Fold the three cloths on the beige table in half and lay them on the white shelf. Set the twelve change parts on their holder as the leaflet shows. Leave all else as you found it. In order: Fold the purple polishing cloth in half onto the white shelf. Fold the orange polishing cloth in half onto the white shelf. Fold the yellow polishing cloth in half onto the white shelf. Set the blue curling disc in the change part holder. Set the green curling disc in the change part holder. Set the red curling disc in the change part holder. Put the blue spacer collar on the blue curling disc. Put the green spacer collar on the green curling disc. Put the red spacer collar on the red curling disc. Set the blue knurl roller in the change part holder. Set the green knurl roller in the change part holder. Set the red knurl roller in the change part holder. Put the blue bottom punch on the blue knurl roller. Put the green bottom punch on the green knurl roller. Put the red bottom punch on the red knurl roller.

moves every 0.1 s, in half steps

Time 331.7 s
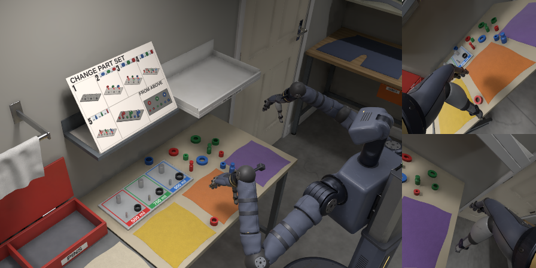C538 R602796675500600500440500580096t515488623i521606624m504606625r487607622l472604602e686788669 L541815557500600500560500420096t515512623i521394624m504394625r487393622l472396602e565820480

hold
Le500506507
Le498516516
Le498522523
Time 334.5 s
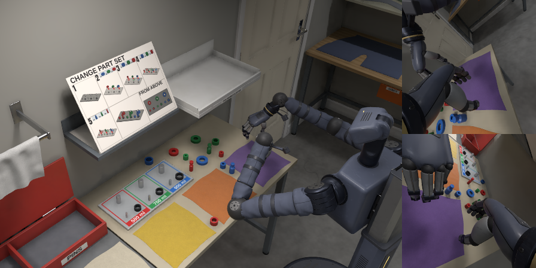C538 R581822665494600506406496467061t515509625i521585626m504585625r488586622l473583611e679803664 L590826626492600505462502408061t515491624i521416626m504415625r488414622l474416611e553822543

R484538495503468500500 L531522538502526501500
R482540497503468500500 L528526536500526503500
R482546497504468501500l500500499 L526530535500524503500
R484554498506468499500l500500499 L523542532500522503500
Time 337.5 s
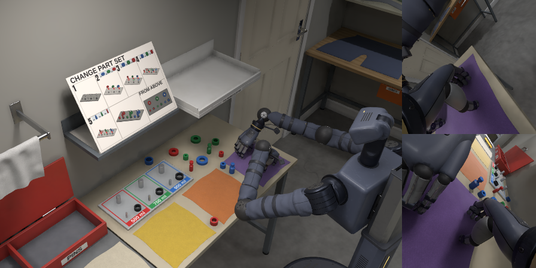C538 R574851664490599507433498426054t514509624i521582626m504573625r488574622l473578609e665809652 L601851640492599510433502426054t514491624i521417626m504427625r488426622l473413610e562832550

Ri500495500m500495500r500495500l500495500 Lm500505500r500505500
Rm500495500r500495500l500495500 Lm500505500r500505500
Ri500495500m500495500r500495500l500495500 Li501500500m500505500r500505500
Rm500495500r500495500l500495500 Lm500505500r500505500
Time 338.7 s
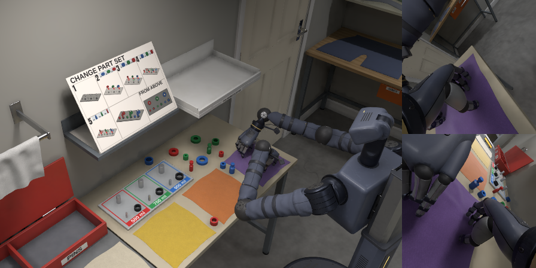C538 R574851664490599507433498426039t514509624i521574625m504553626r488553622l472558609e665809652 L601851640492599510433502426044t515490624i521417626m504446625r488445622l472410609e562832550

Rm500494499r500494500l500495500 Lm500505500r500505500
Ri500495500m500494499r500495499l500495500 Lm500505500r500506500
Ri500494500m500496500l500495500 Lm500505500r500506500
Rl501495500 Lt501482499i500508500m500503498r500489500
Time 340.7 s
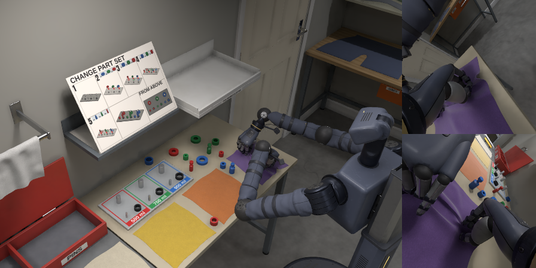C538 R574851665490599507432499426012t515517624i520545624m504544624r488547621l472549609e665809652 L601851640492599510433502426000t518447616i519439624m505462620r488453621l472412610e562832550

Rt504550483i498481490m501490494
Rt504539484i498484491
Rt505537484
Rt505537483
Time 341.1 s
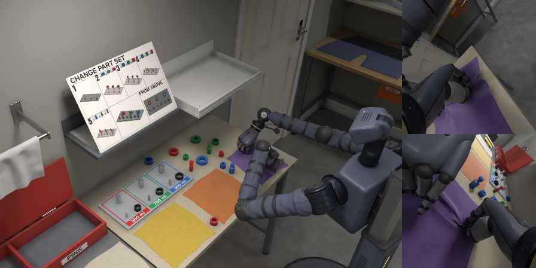C538 R574851665490599507432499426000t515530623i520543623m505543624r488547621l472549609e665809652 L601851640492599510433502426000t518447616i519439624m505462620r488453621l472412610e562832550

Rt505538482
hold
L500500500t500499500i501506498m499490503r498491502l500498499
L500498500t498525508i501486502m498465508r496472503l500496499
L500496500t498543509i501471502m499450506r498460501l500494498
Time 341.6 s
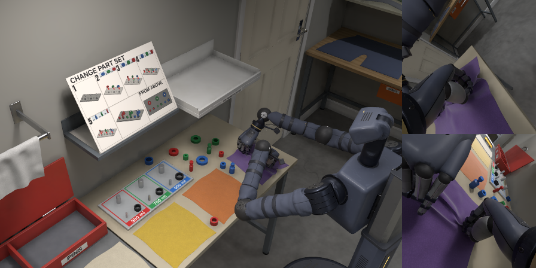C538 R574851665490599507432499426000t515530623i521543623m505543624r488547621l472549609e665809652 L601851640492599510433502426007t517459621i520433625m503441626r485435624l472411609e562832550

L500494500t498547507i501470502m500461502r500466499
L500496500t499530501m501477497r501485498
L500496500m501484496r501494498
L500494500m500494499r502496499
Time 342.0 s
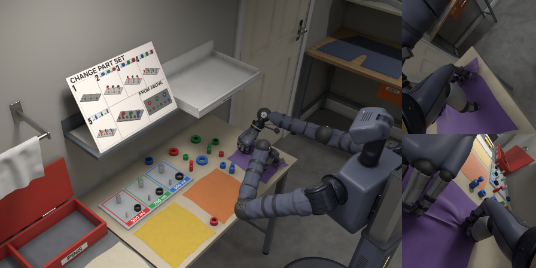C538 R574851665490599507432499426000t515530623i521543623m505543624r488547621l472549609e665809652 L601850640492599510433502426075t515497624i521409626m504405624r486411622l472406608e562831550

Lt500502500m500500501
L499496502
L498496499
L498496499m500501500
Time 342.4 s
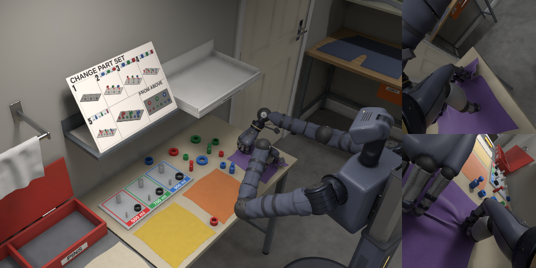C538 R574851665490599507432499426000t515530623i521543623m505543624r488547621l472549609e665809652 L601849640492599510433502426076t515499625i521408626m504407625r488408622l472406607e561831551

L500496500
L499496502
L498498499
L497498498
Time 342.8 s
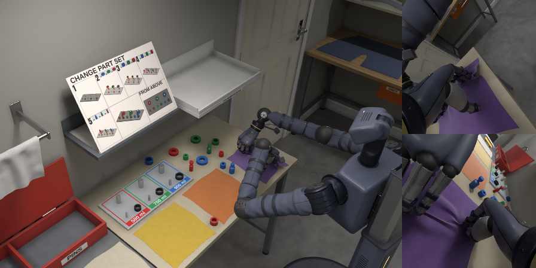C538 R574851665490599507432499426000t515530623i521543623m505543624r488547621l472549609e665809652 L601848640492599510433502426076t515499625i521408626m504408625r488408622l472406607e561831551

L497500498
L497500498
hold
L498500499
L498500499
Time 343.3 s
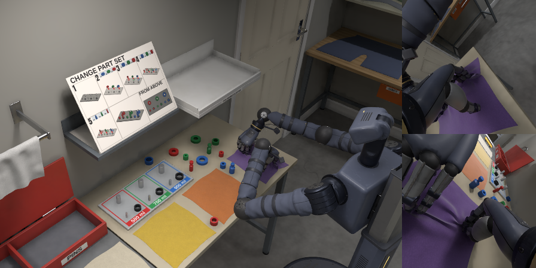C538 R574851665490599507432499426000t515530623i521543623m505543624r488547621l472549609e665809652 L600848639492599510433502426076t515499625i521408626m504408625r488408622l472406607e561830550

L498500499
L500502497
L498502496
L497500498
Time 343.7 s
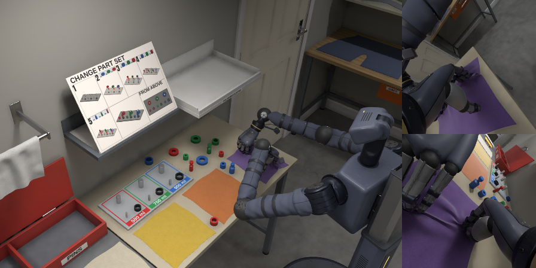C538 R574851665490599507432499426000t515530623i521543623m505543624r488547621l472549609e665809652 L600848639492599510433502426076t515499625i521408626m504408625r488408622l472406607e561830550

hold
hold
hold
L502502504t500496500i500503500m500505500r500504500l500504502
L507502508
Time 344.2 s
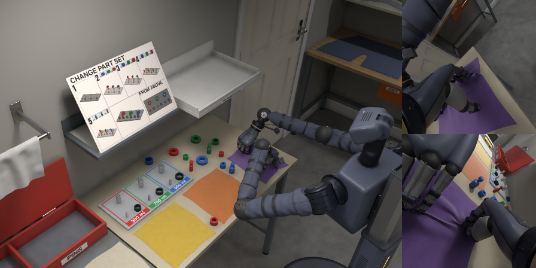C538 R574851665490599507432499426000t515530623i521543623m505543624r488547621l472549609e665809652 L600848639492599510433502426072t515497625i521410626m504410625r488410622l472408608e561830550

L508504509t500496500i500503500m500505500r500504500l500504501
L505506506t500496500i500503500r500503500
L502510504t500491500i500504500m500502500r500505500l500504500
L500510503t500498500i500502500m500501500r500501500l500501500
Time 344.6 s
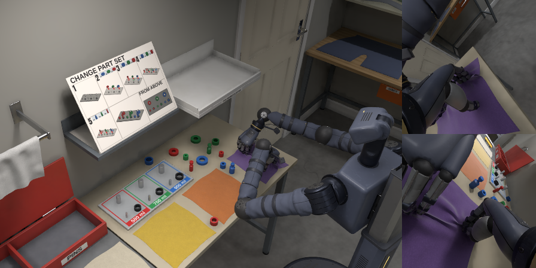C538 R574851665490599507432499426000t515531623i521543623m505543624r488547621l472549609e665809652 L601850641492599510433502426061t515490625i521414626m504414625r488415622l472413609e562831551

L502508501t500492500i500504500m500504500r500505500l500505500
L500508500t500503500i500500499m499500500r500499500l500499500
Li500499500m500499500l500497500
Li500498500
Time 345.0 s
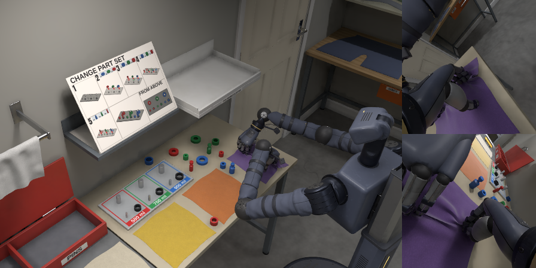C538 R574851665490599507432499426000t516531623i521543623m505543624r488547621l472549609e665809652 L601851641492599510433502426060t515490625i521414625m504414625r488414622l472412609e562832551

Lt500504500
Lt500504500
Lt500498500i500504500m500504500r500504500l500505500
Lt500496500i500505500m500505500r500505500
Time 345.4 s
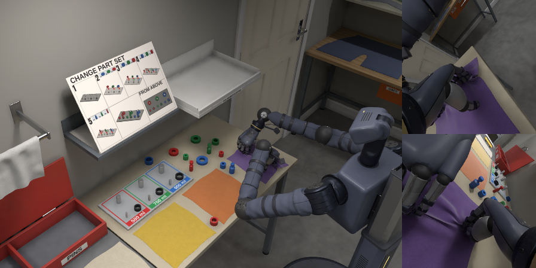C538 R574851665490599507432499426000t516531623i521543623m505543624r488547621l472549609e665809652 L601851641492599509433502426060t515491625i521416625m504416625r488416622l472415609e562832551

Li500505500m500505500l500504500
Li500505500m500505500r500505500l500504500
L502502504t500496500i500505500m500505500r500505500l500505500
Lt500496500i500505500m500505500r500505500
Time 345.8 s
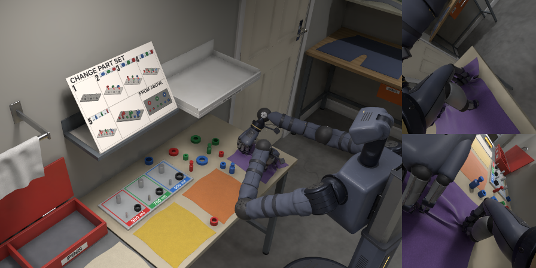C538 R574851665490599507432499426000t516531623i521543623m505543624r488547621l472549609e665809652 L601851641492599509433502426052t515489625i521422626m504422625r488422622l472420609e562832551

L503502502i500505500m500505500r500505500l500505500
L503502502t500495500i500505500m500505500r500505500l500505500
L502502504t500495500i500506500m500505500r500505500l500505500
Lt500495500i500506500m500505500r500506500l500505500
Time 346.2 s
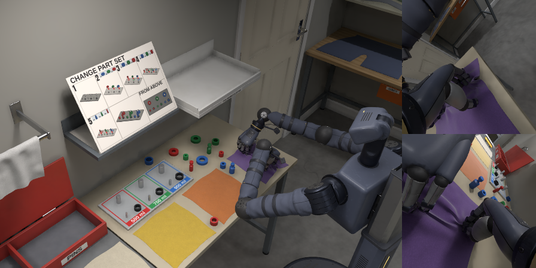C538 R574851665490599507432499426000t516531623i521543623m505543624r488547621l472549609e665809652 L602851642492599510433502426042t515485625i521427626m504428625r488428622l472426609e562832552

L500502503t500495500i500506500m500505500r500506500l500505500
L500502503t500494500i500506500m500505500r500506500l500505500
L502502501t500494500i500506500m500505500r500506500l501505500
L502502501t500494500i500506500m500506500r500506500l501505500
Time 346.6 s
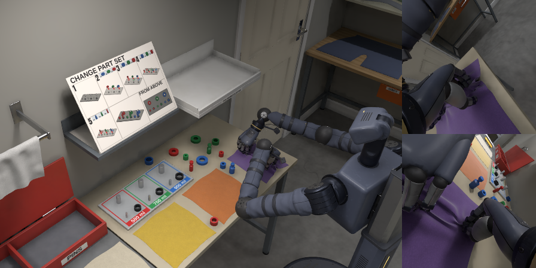C538 R574851665490599507432499426000t516531623i521544623m505543624r488547621l472549609e665809652 L603851642492599510433502426029t515478625i521434626m504435626r488436622l472433609e563832552

L500504503t500494500i500507500m500506500r500505500l500505500
L500502503t500493500i500507500m500506500r500505500l500505500
L500502503t500493499i500508499m500506499r500505500l500505500
L500504503t500493500i500509499m500506500r500505500l500505500
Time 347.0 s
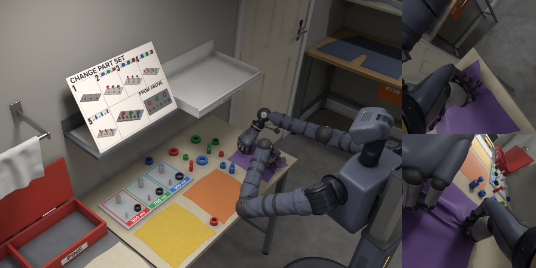C538 R574851665490599507432499426000t516531623i521544623m505543624r488547621l472549609e665809652 L603851643493599510433502426014t515470624i521441626m504442625r488443622l472439609e563832553

Lt500494500i500508499m500505500r500505500l500505500
Lt500495500i500508499m500505500r500505500l500505500
L498504499t500494500i500507499m500506500r500505500l500505500
Lt500494500i500502499m500506500r500505500l500506500
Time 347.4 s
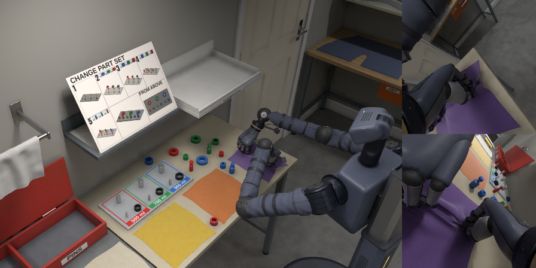C538 R574851665490599507432499426000t516531623i521544623m505544624r488547621l472549609e665809652 L603851643493599510433502426002t515464625i522446627m504448626r488449622l472446609e563832553

Lt500493500m500506500r500505500l500506500
Lt500493499m500504499
Lt500491499
Lt501494499i499502499
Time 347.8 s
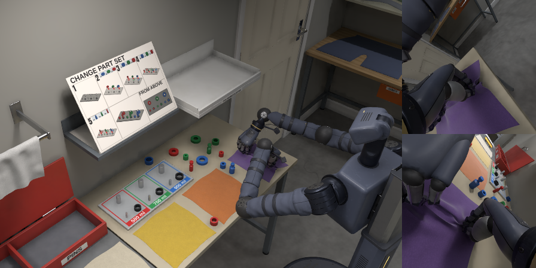C538 R574851665490599507432499426000t516531623i521544623m505544624r488547621l472549609e665809652 L603851643492599510433502426000t514462626i522446626m504452626r488453622l472451609e563832553

Lt502481492i499510496m500506497
Lt504467484i498517493m501510495
Lt506459475i498522489m501512493
Lt507462477i499523489
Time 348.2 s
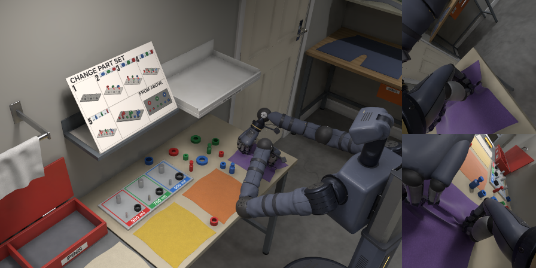C538 R574851665490599507432499426000t516531623i521544623m505544624r488547621l472549609e665809652 L603851643492599510433502426000t514456624i520446626m505454625r488453622l472451609e563832553

hold
Lt506465479
Lm500510494
R498496499 L501496498
R500484500 L501486498
